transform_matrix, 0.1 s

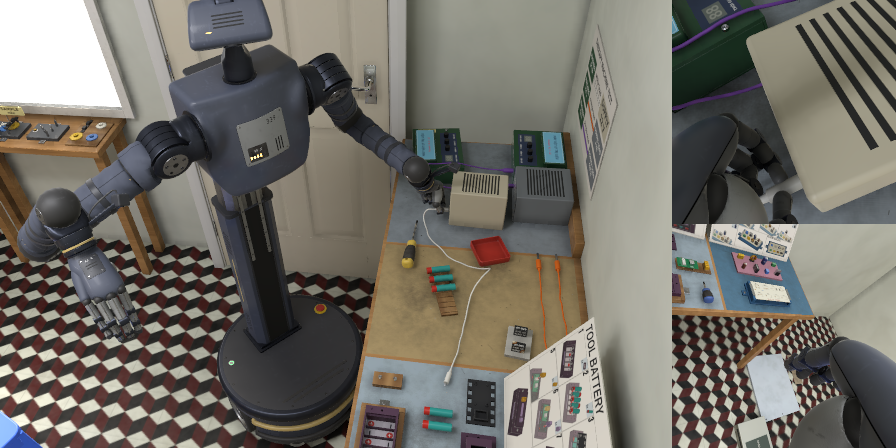R 377 -475 426, 0 0 -100, 100 0 0, 96, tips 15 -12 123, 21 106 124, 4 106 125, -13 107 122, -28 104 102. L 258 475 30, 40 4 -91, 64 -72 25, 0, tips 16 -37 106, 18 -57 108, 6 -46 62, -10 -43 56, -22 -42 51. Base. Camera 1248 -532 1311, -62 39 -68, 59 81 -7
right matrix: 0.000 1.000 0.001 0.377 1.000 0.000 0.002 -0.475 0.002 0.001 -1.000 0.426; gripper: 0.096; thumb: 0.015 -0.012 0.123; index: 0.021 0.106 0.124; middle: 0.004 0.106 0.125; ring: -0.013 0.107 0.122; little: -0.028 0.104 0.102
left matrix: 0.651 0.643 0.403 0.258 0.690 -0.723 0.038 0.475 0.315 0.253 -0.914 0.030; gripper: 0.000; thumb: 0.016 -0.037 0.106; index: 0.018 -0.057 0.108; middle: 0.006 -0.046 0.062; ring: -0.010 -0.043 0.056; little: -0.022 -0.042 0.051
base: 0.000 0.000 0.000

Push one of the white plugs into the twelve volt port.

right matrix: 0.000 1.000 0.000 0.379 1.000 0.000 0.000 -0.474 0.000 0.000 -1.000 0.426
left matrix: 0.651 0.639 0.409 0.267 0.687 -0.726 0.042 0.482 0.324 0.254 -0.911 0.032; thumb: 0.022 -0.059 0.092; index: 0.024 -0.034 0.090; middle: 0.006 -0.046 0.063
